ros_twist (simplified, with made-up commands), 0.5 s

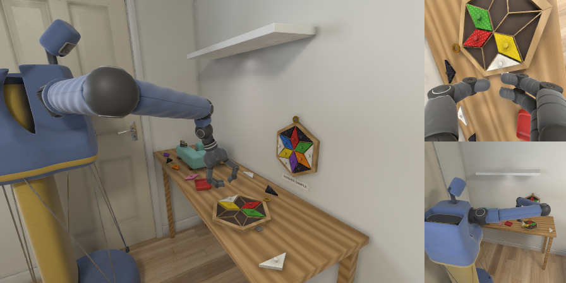R 649 -593 905, 29 -17 -94, -87 37 -33, 17, tips 0 -20 159, 15 19 160, -15 19 160. Base. Camera 161 -1351 1355, 47 84 -27, 87 -50 -4

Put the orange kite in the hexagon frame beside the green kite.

twist: {linear: {x: -0.026, y: 0.275, z: 0.002}, angular: {x: 0.28, y: -0.23, z: -0.56}}
gripper: {position: 0.017}
thumb: {thumb_x: 0.000, thumb_y: 0.000, thumb_z: 0.000}
index: {index_x: 0.000, index_y: 0.000, index_z: 0.000}
middle: {middle_x: 0.000, middle_y: 0.000, middle_z: 0.000}
cmd_vel: {linear: {x: 0.000, y: 0.000}, angular: {z: 0.000}}
